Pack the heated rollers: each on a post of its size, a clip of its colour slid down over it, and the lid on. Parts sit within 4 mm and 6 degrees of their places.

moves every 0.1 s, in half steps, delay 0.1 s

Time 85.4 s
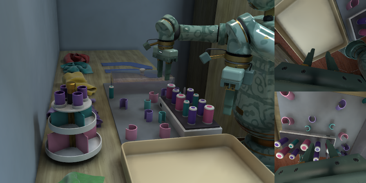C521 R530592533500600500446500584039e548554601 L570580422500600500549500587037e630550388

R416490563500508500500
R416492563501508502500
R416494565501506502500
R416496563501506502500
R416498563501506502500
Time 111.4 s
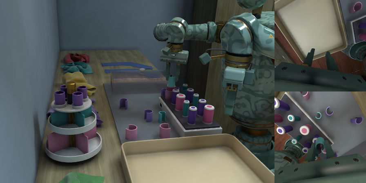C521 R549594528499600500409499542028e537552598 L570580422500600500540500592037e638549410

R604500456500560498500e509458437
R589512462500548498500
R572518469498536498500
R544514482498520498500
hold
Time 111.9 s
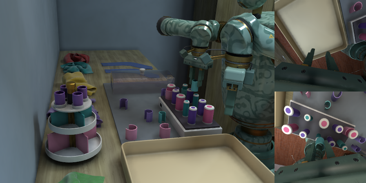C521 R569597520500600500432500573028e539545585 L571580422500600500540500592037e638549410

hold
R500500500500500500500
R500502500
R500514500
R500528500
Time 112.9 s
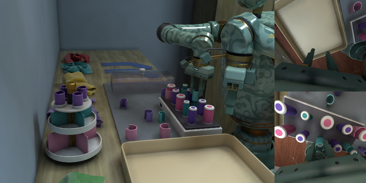C521 R569611519500600500432500573028e539556585 L571580422500600500540500592037e638549410

R502562502
R500540502
R500522502500500500510
R500508502500500500509
R500500502
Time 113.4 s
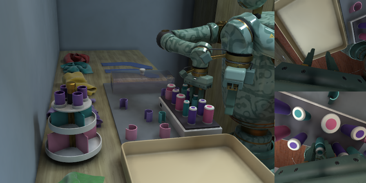C521 R569618519500600500432500573037e539562585 L571580422500600500540500592037e638549410

R500490500
hold
hold
R500498500
hold
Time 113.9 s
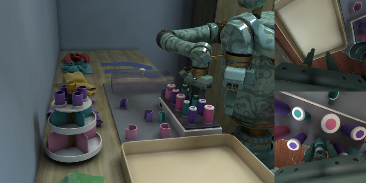C521 R569617519500600500432500573037e539561585 L570580422500600500540500592037e638549410

hold
hold
R500468502
R500436502
R496416503e498436502
R489414504502496500500e499440506
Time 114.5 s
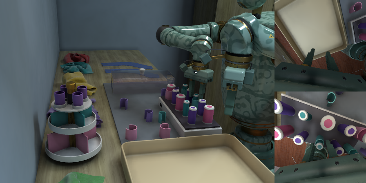C521 R569606520500600500432500573037e539552585 L571580422500600500540500592037e638549410

R463430510502492500500
R438454517500488500504
R415480523500484500500
R405502527500482500504
R402518529500480500500e493546544
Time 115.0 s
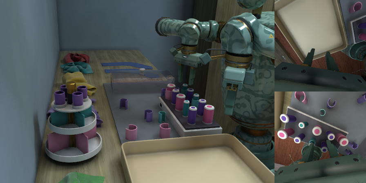C521 R552596524500600500424500565045e537548594 L571580422500600500540500592037e638549410

R404526529500478500504
R404532529500478502500
R403536527500478502500
R403538527500478502500
R405538527500478502500e505550507
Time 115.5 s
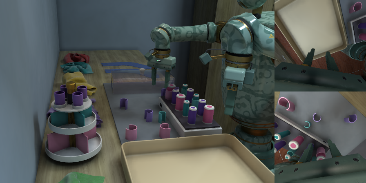C521 R526604531501600500412501548049e537560602 L570580422500600500540500592037e638549410

R405540527500478502500
R407540526500480502500
R405540525498480502500
R407540524498482502500
R419536522500486502500
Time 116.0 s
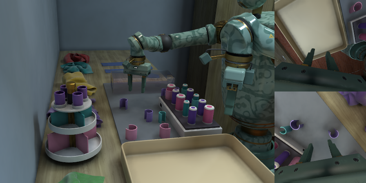C521 R501615538501600500405502531049e539570599 L570580422500600500540500592037e638549410

R432528518501490504500
R461516509501494504500
hold
hold
hold
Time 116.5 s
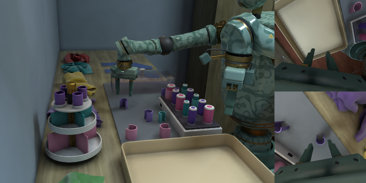C521 R492619541500600500403500526049e539571595 L571580422500600500540500592037e638549410

R500524500
R498546500
R498548500
R500536500
R502522500
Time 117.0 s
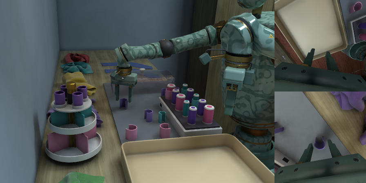C521 R492628541500600500403500526049e541575594 L570580422500600500540500592037e638549410

R502514500498500500475
hold
R500500500500500500500
hold
R502496500500498500500
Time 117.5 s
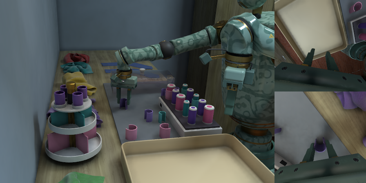C521 R492629541500600500403500526035e541576594 L571580422500600500540500592037e638549410

R511472496500490500500
R525444490500480500500
R545430480500464500500
R566434472500450500500
R577440466500442500500
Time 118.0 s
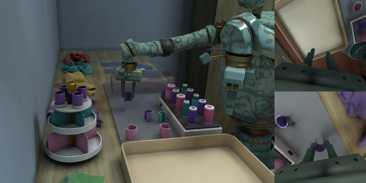C521 R500617537499600499400499501035e539573597 L571580422500600500540500592037e638549410

R583446465502438500500
R583452463502436498500
R585456463502434498500
R583462463500434498500
R583466463500434498500
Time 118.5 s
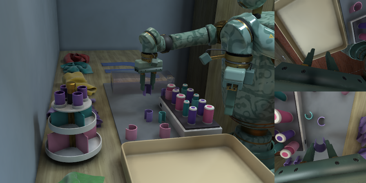C521 R522604527500600500416500446035e539568595 L570580422500600500540500592037e638549410

R583470463500434500500e502490467
R583470463500434500500e506492462
R585474461500434500500e504480463
R587478461502434500500
R590480460500434500500
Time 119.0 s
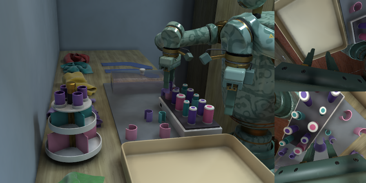C521 R544598517499600500462500408035e540564586 L570580422500600500540500592037e638549410

R592484460500436498500e512482451
R594490459500440498500
R594498459500444500500
R581506464500454500500e521502448
R566510470500464500500e519500458
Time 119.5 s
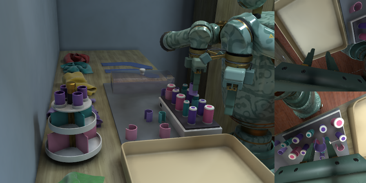C521 R567596506500600500513501401035e544561571 L571580422500600500540500592037e638549410

R538506483500480498500
R515500495
hold
hold
hold
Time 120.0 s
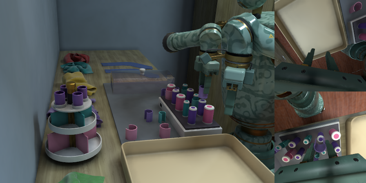C521 R572597504500600500522500402035e546561568 L570580422500600500540500592037e638549410

R500500500
R500508500
R502520498
R502534498
R502546498
R502556500
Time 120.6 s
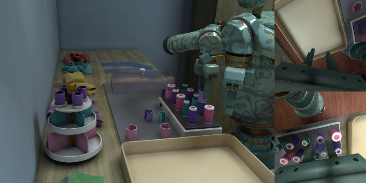C521 R572602503501600500522500402035e547566568 L571580422500600500540500592037e638549410

R500574500
R500578500e518576509
R500566500498500500500e520568509
R500548500
R500528500
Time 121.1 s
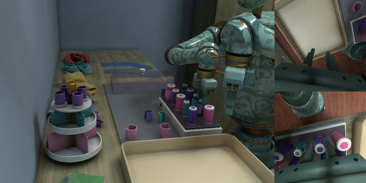C521 R572616504500600500522500402035e550579570 L571580422500600500540500592037e638549410

R500512500500500500510
R500504500
R500494500
hold
hold
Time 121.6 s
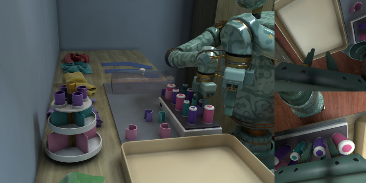C521 R572617503500600500522500402045e550579570 L571580422500600500540500592037e638549410

R500498500
hold
hold
hold
R500466500
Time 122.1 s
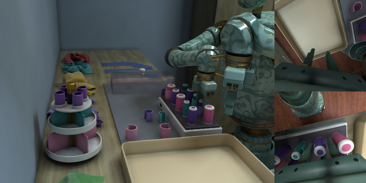C521 R572617503500600500522500402045e550579570 L571580422500600500540500592037e638549410

R498434500
R486422502
R467434508e483450507
R435458513500498500500e483478521
R407482516500496500504e485498531
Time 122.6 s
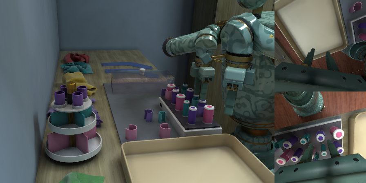C521 R565601505500600500523500403045e545567571 L571580422500600500540500592037e638549410

R394504518500496500500e486506535
R396516520500496500500e489512532
R398528518500496500500
R398536518500496502500
R399546517500496502500
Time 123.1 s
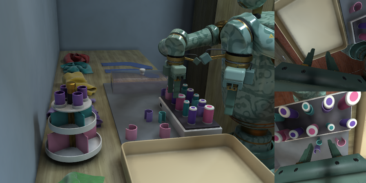C521 R537606509501600500526500404049e543571578 L571580422500600500540500592037e638549410

R405552516
R422558516500498502500
R443554512498498502500
R468534505498498502500
hold
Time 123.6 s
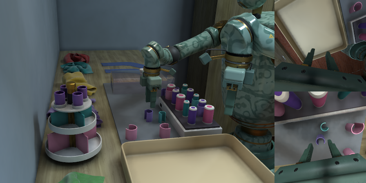C521 R519618513501600500528500404049e546580578 L570580422500600500540500592037e638549410

hold
hold
R500524500
R500546500
R500548500
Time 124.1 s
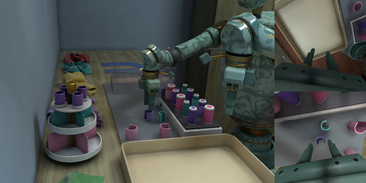C521 R519623513500600500529500404049e548583577 L571580422500600500540500592037e638549410

R500536500
R502524502
R502514502500498500475
R500506500
hold
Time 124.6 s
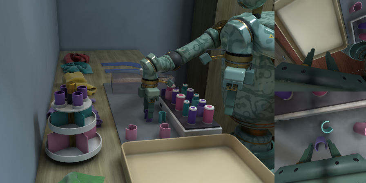C521 R519629513500600500529500404035e549586577 L571580422500600500540500592037e638549410

hold
R502496500500502500500
R502472500500508500500
R504448499500516500500
R509440494500536500500
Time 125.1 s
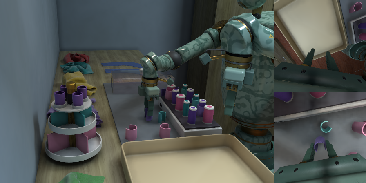C521 R519624513500600500524500403035e548583577 L570580422500600500540500592037e638549410

R517446491500554500500
R520454486500564500500
R524462486500566500500e493470493
R526468483500568498500e494472491
R526470483500566498500e494470491
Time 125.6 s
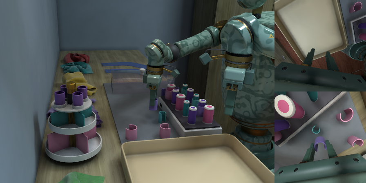C521 R525613509500600500468500405035e545574576 L571580422500600500540500592037e638549410

R528474483500566500500
R528474483500568500500
R528476483500568498500
R527478481500566498500
R529480481500566500500
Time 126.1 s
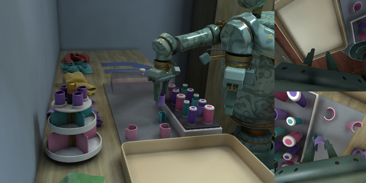C521 R531607504500600500420500440035e544566574 L570580422500600500540500592037e638549410

R529482481500568500500
R529482481500568500500
R527482481500568498500
R529484481500566498500
R529486481500566500500e506476487
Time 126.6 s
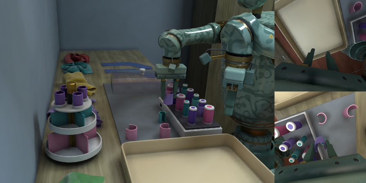C521 R539602499500600500400500497035e544556570 L570580422500600500540500592037e638549410

R529486483500566500500e507476483
R531486480500566500500
R533486478500566500500
R535488478500568500500
R535490478498568498500
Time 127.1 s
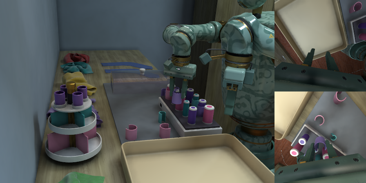C521 R547599493500600501417499555035e547549565 L571580422500600500540500592037e638549410

R535490478498566498500
R537490477500566500500
R538492475500566500500
R540494473500564500500
R538496475500558500500
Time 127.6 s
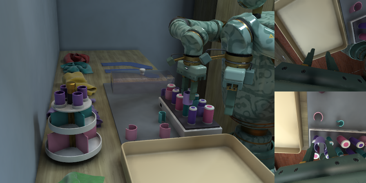C521 R556597487500600500463500593035e552541559 L571580422500600500540500592037e638549410

R524498486500536500500
hold
hold
hold
R502498500
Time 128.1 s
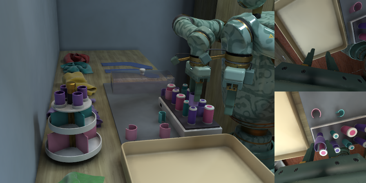C521 R559597485500600500478500598035e554539557 L570580422500600500540500592037e638549410

hold
R500506500
R500520500
R500536500498498500500
R500546500
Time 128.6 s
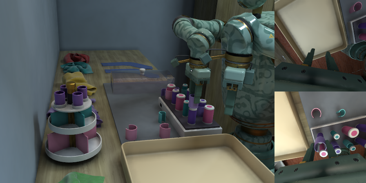C521 R559601484500600500477500597035e554542556 L571580422500600500540500592037e638549410

R500556502
R500572500
R500576500
R502564500
R500544500
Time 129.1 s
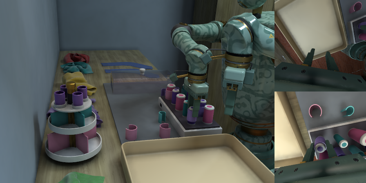C521 R559615485500600500477500597035e553550556 L571580422500600500540500592037e638549410

R500526500
R500512500500500500510
R500504500
R500498500
hold
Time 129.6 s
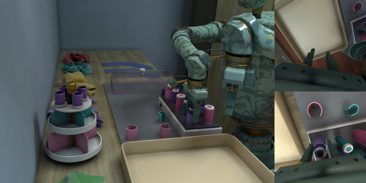C521 R559617484500600500477500597045e553551556 L570580422500600500540500592037e638549410

hold
hold
R500498500
hold
hold
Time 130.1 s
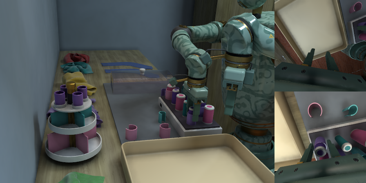C521 R559617484500600500477500597045e553551556 L571580422500600500540500592037e638549410

hold
R500468500
R500434502500502500500
R495412509500510500500
R487416517500518500497
